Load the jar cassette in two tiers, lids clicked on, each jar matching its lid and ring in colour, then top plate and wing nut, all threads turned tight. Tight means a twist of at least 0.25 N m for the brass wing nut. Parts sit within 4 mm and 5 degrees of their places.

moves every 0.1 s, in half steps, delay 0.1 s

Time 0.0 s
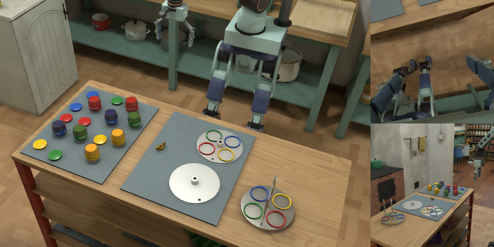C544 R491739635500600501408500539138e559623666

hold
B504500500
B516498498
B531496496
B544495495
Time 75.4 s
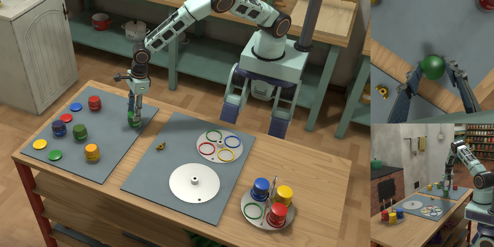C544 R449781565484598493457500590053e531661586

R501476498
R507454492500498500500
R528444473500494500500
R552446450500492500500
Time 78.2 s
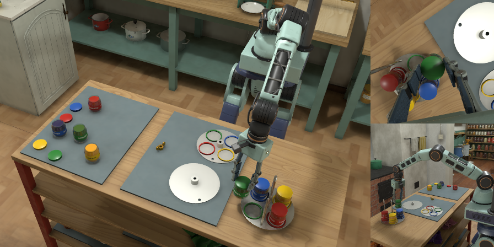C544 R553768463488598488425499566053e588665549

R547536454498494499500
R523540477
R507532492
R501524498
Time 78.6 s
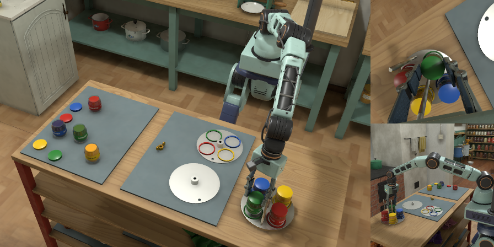C544 R562776454489598487423499563053e591677543

R497516501
R499510502
hold
R500500500
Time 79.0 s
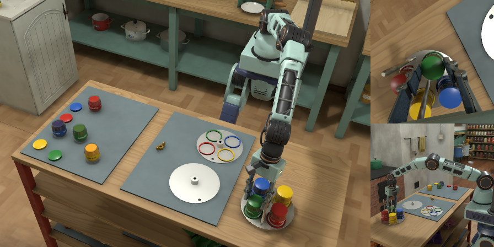C544 R561779454489598486423500564053e591679543

hold
hold
R499500502502500501514
hold
hold
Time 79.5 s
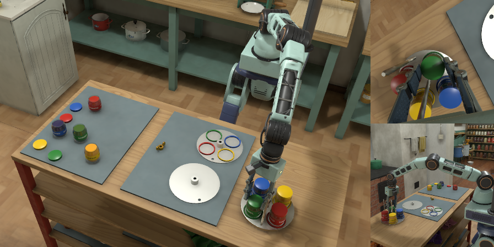C544 R561779454488598487423499564055e591679543

hold
R500498500
R500478500500498500500e508492502
R500452500
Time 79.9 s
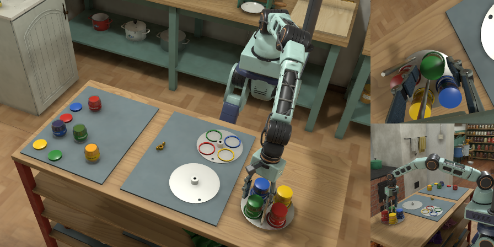C544 R561779454488598487423499563067e591680543

R502424501501492498500
R499404502503488499500
R495394511504486498500
R493396526505486499479
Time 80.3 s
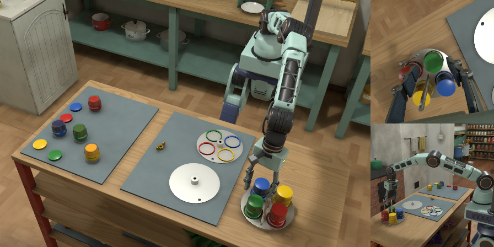C544 R561764454489599487419499559067e591673545

R486414550505486499500
R481432570504484498500
R474454589504484498500
R470476599505486499500
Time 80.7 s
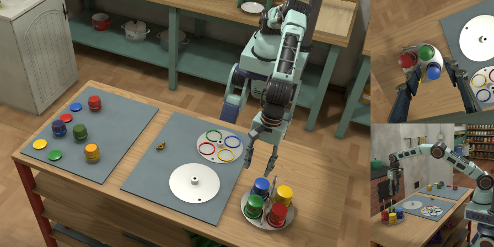C544 R559745464492599489413499550048e590657554

R470492603505486499500
R470498603505486499500
R469500605505486499500
R470500603505486499500
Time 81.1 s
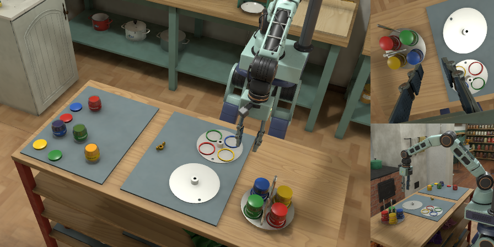C544 R552742487494599491408499540046e588641569

R470500603505486499500
R469500605507484500500
R470506603507484500500
R470516599505486499500
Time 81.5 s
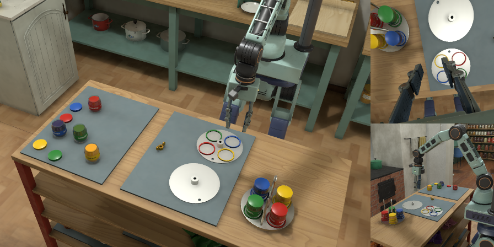C544 R546742510496600493404498529046e585631583

R472536593505486499500
R475558583505486499500
R482582560505486499500
R490598536505486499500
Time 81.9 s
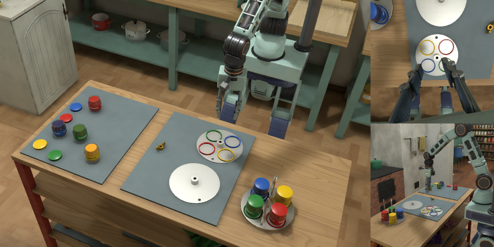C544 R540749530498600496402499518046e582627591

R495604516505486499500e474538439
R500602504505486499500
R500584500503488499500
R500558500500492500500
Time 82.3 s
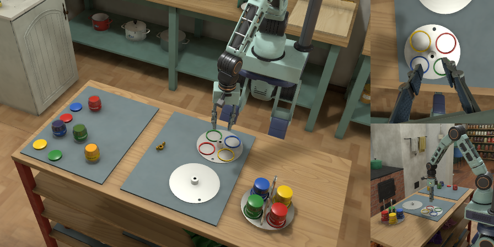C544 R539771535500600500400500507046e576635579

R502528501
hold
hold
hold
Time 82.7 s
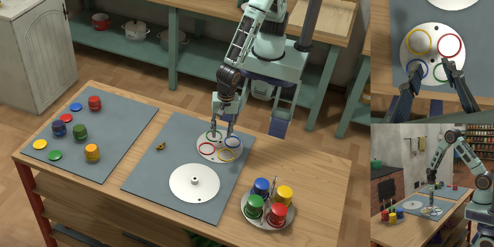C544 R539779535500600500400500503046e573639575

hold
hold
R498520499
R498538499502500501500
R498546499
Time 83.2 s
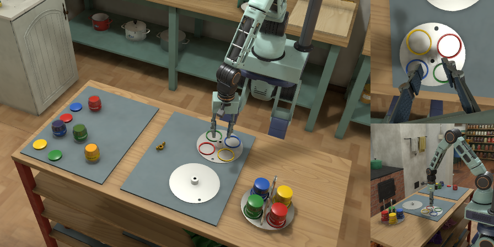C544 R538781535500600500400500503046e572640574

R501540498500500500500
R500530500
R500520500
R500514500
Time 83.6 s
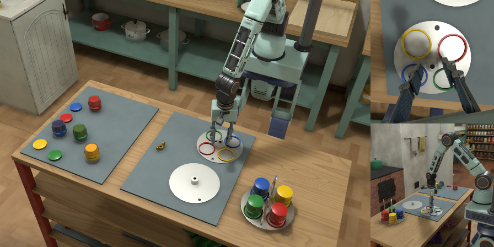C544 R538789535500600501400500503046e570645569

R500510500
hold
hold
R500500500500500500466
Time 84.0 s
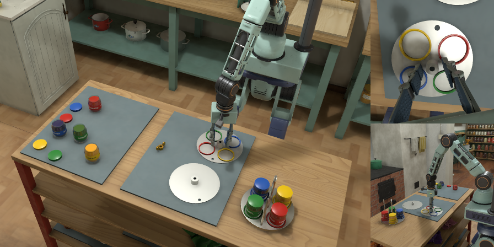C544 R538792535500600501400500503046e569646568

hold
hold
hold
hold
